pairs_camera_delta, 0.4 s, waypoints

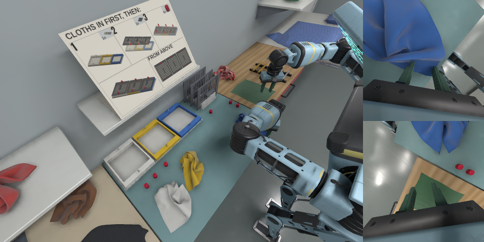R 522 -191 996, 10 65 76, -99 1 12, 39. L 470 74 943, 8 66 75, 90 28 -34, 45. Base. Camera 821, -9 -64 -76

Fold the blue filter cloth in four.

R: position x=+0 y=-1 z=+1 rotation rx=-0.1 ry=+0.4 rz=+0.5 | L: position x=+1 y=+3 z=+3 rotation rx=+0.2 ry=+0.1 rz=-0.1 | base forward=+0 left=+0 turn_left=+0.0
